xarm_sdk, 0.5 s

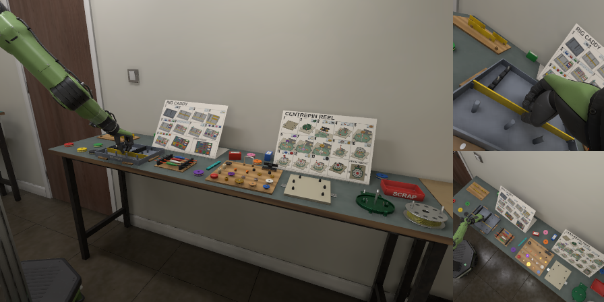R 339 -458 35, 7 -5 -100, 84 -54 9, 13, tips 15 33 125, 24 60 126, 7 60 125, -10 40 66. Base. Camera -923 -806 455, 94 -14 -32, -14 -99 3
arm.set_servo_cartesian([339.0, -458.2, 35.0, 174.8, 0.1, 57.4])
arm.set_gripper_position(112)
arm.move_thumb(15.0, 32.8, 124.5)
arm.move_index(23.7, 60.4, 125.6)
arm.move_middle(6.7, 60.5, 125.3)
arm.move_ring(-10.1, 40.5, 65.7)
base.move(0.0, 0.0, 0.0)

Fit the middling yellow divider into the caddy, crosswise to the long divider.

arm.set_servo_cartesian([389.9, -471.7, 75.4, 172.8, 3.8, 52.4])
arm.set_gripper_position(128)
arm.move_thumb(15.0, 32.2, 124.5)
arm.move_index(24.2, 60.6, 126.4)
arm.move_middle(6.7, 61.5, 125.3)
arm.move_ring(-10.1, 40.4, 65.8)
base.move(0.1, 0.0, 0.0)
